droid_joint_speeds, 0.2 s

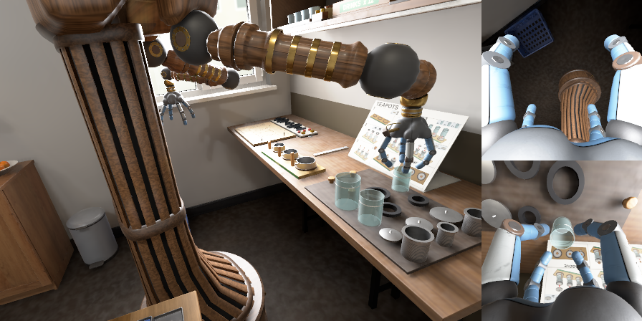R joints 59 76 -100 81 77 -79 -10, 724 -467 119, 0 0 -100, 83 56 0, 72, tips 0 -46 179, 46 0 179, 0 46 179, -45 0 179. L joints 8 68 92 121 -69 -100 56, 267 686 210, 0 0 -100, 100 7 0, 195, tips 0 110 179, 110 0 179, 0 -110 179, -110 0 179. Torso joints 392. Base. Camera -200 -908 570, 45 80 -39, 84 -52 -12

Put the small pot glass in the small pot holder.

[-0.02, -0.05, -0.02, -0.05, -0.04, 0.04, -0.02, 0.63, 0.000, 0.000, 0.000, 0.000, 0.000, 0.000, 0.000, 0.000, 0.000, 0.000, 0.000, 0.000, 0.00, 0.00, 0.00, 0.00, 0.00, 0.00, 0.00, 0.00, 0.000, 0.000, 0.000, 0.000, 0.000, 0.000, 0.000, 0.000, 0.000, 0.000, 0.000, 0.000, 0.000, 0.000, 0.000, 0.00]
